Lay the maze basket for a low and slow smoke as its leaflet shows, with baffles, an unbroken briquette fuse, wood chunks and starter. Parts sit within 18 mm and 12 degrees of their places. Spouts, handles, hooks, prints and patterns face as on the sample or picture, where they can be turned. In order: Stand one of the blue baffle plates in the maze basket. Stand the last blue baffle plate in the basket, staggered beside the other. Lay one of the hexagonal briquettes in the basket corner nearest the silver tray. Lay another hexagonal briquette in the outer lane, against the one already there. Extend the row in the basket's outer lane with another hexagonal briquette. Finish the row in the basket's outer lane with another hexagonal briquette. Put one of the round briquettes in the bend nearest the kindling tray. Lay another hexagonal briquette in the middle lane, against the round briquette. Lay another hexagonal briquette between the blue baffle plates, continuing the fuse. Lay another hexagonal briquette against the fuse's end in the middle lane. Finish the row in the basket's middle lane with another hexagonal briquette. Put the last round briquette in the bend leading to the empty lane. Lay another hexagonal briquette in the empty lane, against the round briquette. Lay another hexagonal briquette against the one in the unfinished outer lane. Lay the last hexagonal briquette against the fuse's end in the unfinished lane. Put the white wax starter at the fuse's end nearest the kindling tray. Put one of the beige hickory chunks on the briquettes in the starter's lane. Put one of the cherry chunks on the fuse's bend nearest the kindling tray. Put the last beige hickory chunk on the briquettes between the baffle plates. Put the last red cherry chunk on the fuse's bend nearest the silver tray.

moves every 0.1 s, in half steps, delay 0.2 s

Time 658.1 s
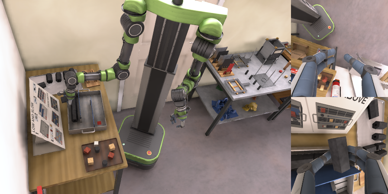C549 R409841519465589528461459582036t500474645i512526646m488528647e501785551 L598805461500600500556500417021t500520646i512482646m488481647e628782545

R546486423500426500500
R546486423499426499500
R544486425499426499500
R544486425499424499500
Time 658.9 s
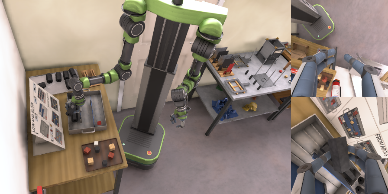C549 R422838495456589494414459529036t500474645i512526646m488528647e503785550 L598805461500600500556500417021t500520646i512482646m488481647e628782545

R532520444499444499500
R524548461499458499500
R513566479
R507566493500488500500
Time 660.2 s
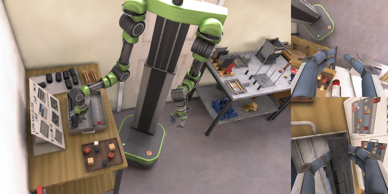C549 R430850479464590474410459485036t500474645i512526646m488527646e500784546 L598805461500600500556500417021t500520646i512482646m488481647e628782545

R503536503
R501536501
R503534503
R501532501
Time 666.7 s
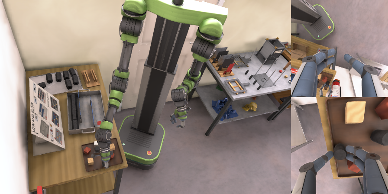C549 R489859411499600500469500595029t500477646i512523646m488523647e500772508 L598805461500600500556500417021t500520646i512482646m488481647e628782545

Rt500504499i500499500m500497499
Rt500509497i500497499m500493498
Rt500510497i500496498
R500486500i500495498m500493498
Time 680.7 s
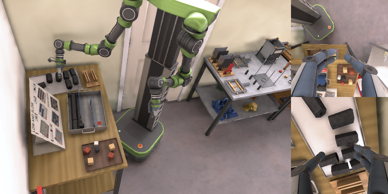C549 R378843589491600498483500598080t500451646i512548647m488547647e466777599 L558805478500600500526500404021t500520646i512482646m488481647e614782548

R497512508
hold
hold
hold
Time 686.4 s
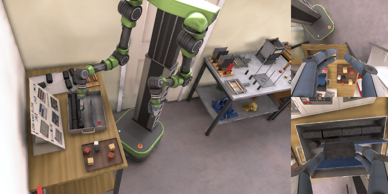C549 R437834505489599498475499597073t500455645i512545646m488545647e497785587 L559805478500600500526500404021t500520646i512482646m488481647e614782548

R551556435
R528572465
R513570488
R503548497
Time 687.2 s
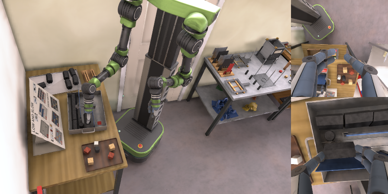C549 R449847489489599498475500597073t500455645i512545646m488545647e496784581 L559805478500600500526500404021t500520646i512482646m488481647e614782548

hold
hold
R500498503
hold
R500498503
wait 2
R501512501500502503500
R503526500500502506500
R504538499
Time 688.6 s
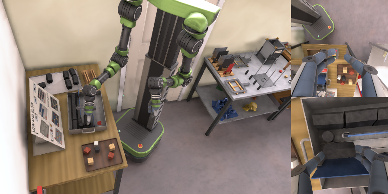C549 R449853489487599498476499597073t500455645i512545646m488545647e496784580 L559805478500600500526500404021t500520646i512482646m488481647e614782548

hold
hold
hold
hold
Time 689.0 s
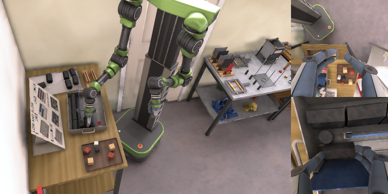C549 R449858489487599498476499597073t500455645i512545646m488545647e496783580 L559805478500600500526500404021t500520646i512482646m488481647e614782548

hold
R501502501t500511500i500491500m500491500
Rt500501500i500500501m500500501
Rt500498500i500502500m500501500
Rt500497500i500502500m500502500
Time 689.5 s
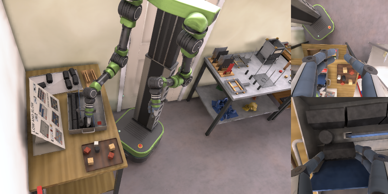C549 R449858489487599498476499597074t500455645i512546647m488546647e495783580 L559805478500600500526500404021t500520646i512482646m488481647e614782548

Rt500497500i500503500m500503500
Rt500497500i500503500m500504500
Rt500497500m500502500
hold
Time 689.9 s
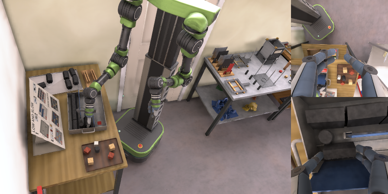C549 R449858489487599498476499597081t500451645i512549647m488549647e495783579 L559805478500600500526500404021t500520646i512482646m488481647e614782548

R500496503493500498500
R500494506483498497500
R501492510470496492500
R501488513456494489500
R501488507454494489500
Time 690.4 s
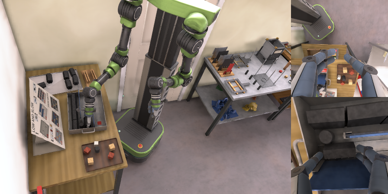C549 R449858489488599493475504597084t500449645i512550647m488550647e496784581 L559805478500600500526500404021t500520646i512482646m488481647e614782548

R502488493461496491500
R505492476473498495500
R509496463
R509498463
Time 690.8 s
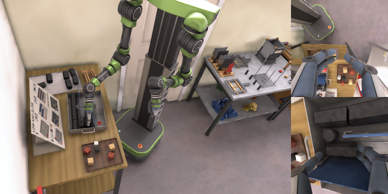C549 R449856489494596472473526593084t500449645i512550647m488550647e499785587 L559805479500600500526500404021t500520646i512482646m488481647e614782548

hold
hold
hold
R501498501
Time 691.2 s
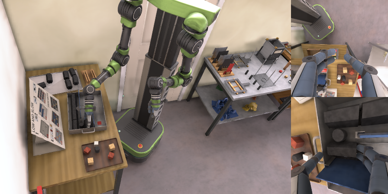C549 R451856483495594466473531591084t500449645i512550647m488550647e498784585 L559805478500600500526500404021t500520646i512482646m488481647e614782548

hold
R501496501t500498500i500501500m500501500
R500476506499500499500
R500452508t500499500
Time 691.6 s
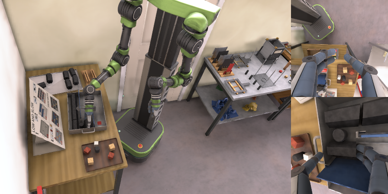C549 R451856483495594466473532591084t500449645i512550647m488550647e498784585 L559805478500600500526500404021t500520646i512482646m488481647e614782548

R497424514
R494406520501498499500
R478418546506498500500
R460442577511498500500
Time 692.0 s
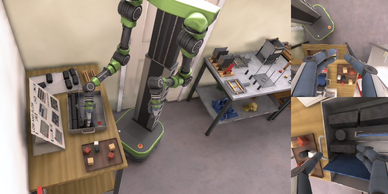C549 R450848484496594465473532591086t500448645i512551647m488551647e499785587 L559805478500600500526500404021t500520646i512482646m488481647e614782548

R439470607516496499500
R429486626518496499500
R424496638521494499500
R423500642523494501500
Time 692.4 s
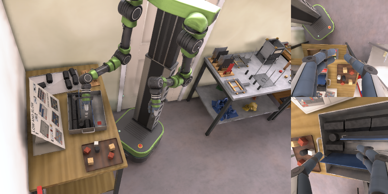C549 R443839497496596471472527592086t500448645i512551647m488551647e501785591 L559805478500600500526500404021t500520646i512482646m488481647e614782548

R422502644523494501500
R422502644523494501500
R422502644523494501500
R422502644523494501500
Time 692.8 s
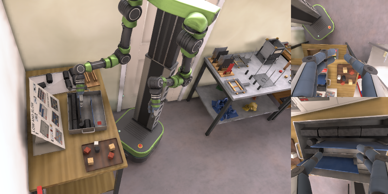C549 R431839520497598482469516594086t500448645i512551647m488551647e500785592 L559805478500600500526500404021t500520646i512482646m488481647e614782548

R422502644523494501500
R422502644523494501500
R422502644524494502500
R422502644523494503500
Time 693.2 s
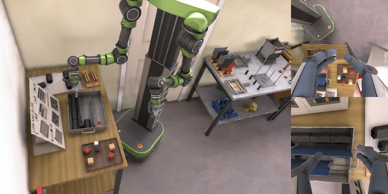C549 R418839543498600494466505594086t500448645i512551647m488551647e495785592 L558805478500600500526500404021t500520646i512482646m488481647e614782548

R424506638523494503500
R430514627520494503500
R448526596516494502500
R467534561
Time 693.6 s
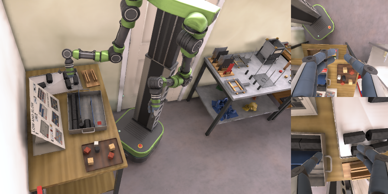C549 R405840566496600505463494593086t500448645i512551647m488551647e487783592 L558805478500600500526500404021t500520646i512482646m488481647e614782548

R485528531506498500500
R495516513
hold
hold
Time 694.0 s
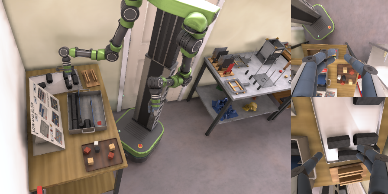C549 R399845576496599510461489591086t500448645i512551647m488551647e481782593 L558805479500600500526500404021t500520646i512482646m488481647e614782548

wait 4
R503498500
hold
hold
R499520501501498501500
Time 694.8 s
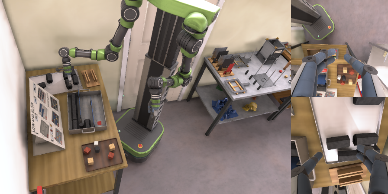C549 R399846576496599511461488591086t500448645i512551647m488551647e480782593 L558805478500600500526500404021t500520646i512482646m488481647e614782548

R493540501501496501500
R492558500
R492564500500496503500
R497562500
R500554500
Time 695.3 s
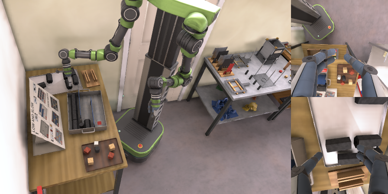C549 R398851576495599512460488591086t500448645i512551647m488551647e479781593 L558805478500600500526500404021t500520646i512482646m488481647e614782548

R501536501
R501518501500500500500
hold
hold
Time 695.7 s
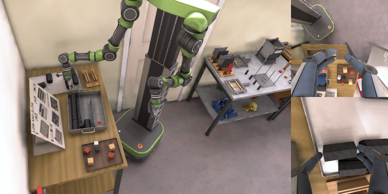C549 R397860576494599511459487590086t500448645i512551647m488551647e476781593 L558805478500600500526500404021t500520646i512482646m488481647e614782548

hold
Rt500505500i500496500m500496500
Ri500495500m500495500
Rt500505500
Rt500505500i500495500m500495500
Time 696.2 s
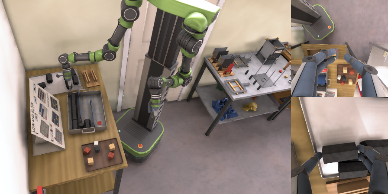C549 R397861576495599512459487590085t500448645i512551647m488551647e476781593 L558805478500600500526500404021t500520646i512482646m488481647e614782548

Rt500505500i500495500m500495500
Rt500504500i500498500m500498500
Rt500511500i500492500m500492500
Rt500519498i500486499m500486499
R503492500t500522497i500484499m500484499
R503468500t500522497i500482498m500482498
R504440496
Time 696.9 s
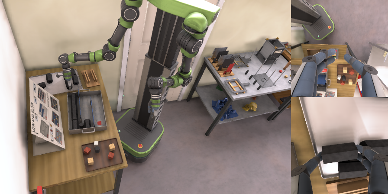C549 R397861576495599511459487590074t500455645i512546647m488546647e476781593 L558805478500600500526500404021t500520646i512482646m488481647e614782548

R518408478500502500500
R535390453500504500500
R560392421500506500500
R576406394500508500500
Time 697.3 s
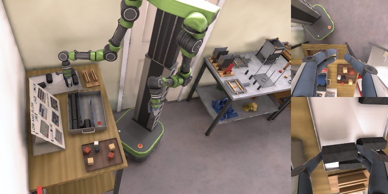C549 R398852574495599511459487590074t500455645i512546647m488546647e478781593 L558804479500600500526500404021t500520646i512482646m488481647e614782548

R591430375500510500500
R598452365499510499500
R602472361499510499500
R602486358499510499500
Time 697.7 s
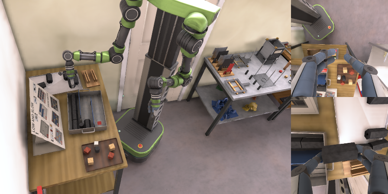C549 R410837557495599512464487592074t500455645i512546646m488546647e488784591 L558805478500600500526500404021t500520646i512482646m488481647e614782548

R602494358499512499500
R602498358497512500500
R601500360497512500500
R595506365497510500500
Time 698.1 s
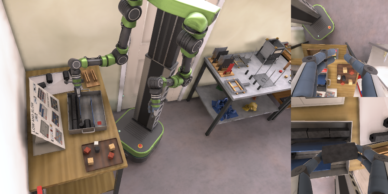C549 R426835534496599513469487594074t500455645i512546646m488546647e495785590 L558805478500600500526500404021t500520646i512482646m488481647e614782548

R578530390499508501500
R557556421499506501500
R534574457
R515574481499502499500
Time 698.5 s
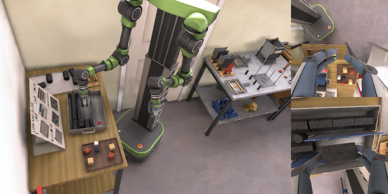C549 R441837513496599513474487596074t500455645i512546646m488546647e497785587 L559805478500600500526500404021t500520646i512482646m488481647e614782548

R504552496
hold
hold
R501502501
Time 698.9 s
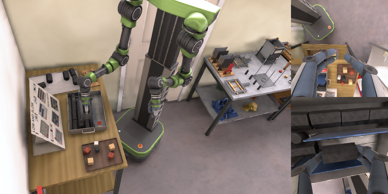C549 R444848509497599513476487596074t500455645i512546646m488546647e497784585 L559805478500600500526500404021t500520646i512482646m488481647e614782548

hold
hold
R500514503499500501500
R501528504499498501500
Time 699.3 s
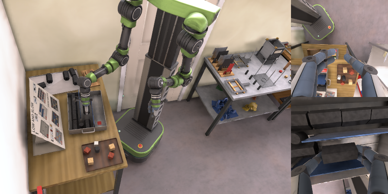C549 R444849509497599512476487596074t500455645i512546646m488546647e497784585 L559805478500600500526500404021t500520646i512482646m488481647e614782548

R501544504
R500552503
R501552501
R501548501
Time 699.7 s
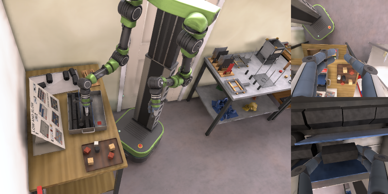C549 R444854510496599512475488596074t500455645i512546646m488546647e497784586 L559805478500600500526500404021t500520646i512482646m488481647e614782548

R501532501
R501516501499500501500
hold
hold
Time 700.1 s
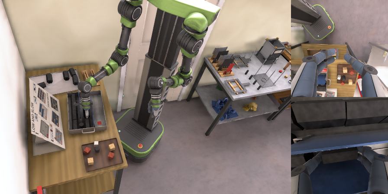C549 R444861510496599512475488596074t500455645i512546646m488546647e496784584 L559805478500600500526500404021t500520646i512482646m488481647e614782548

hold
Rt500516498i500487499m500487499
Rt500505500i500495500m500495500
Rt500499500i500501500m500501500
Rt500498500i500502500m500502500
Rt500497500i500503500m500503500
Rt500496500i500504500m500504500
hold
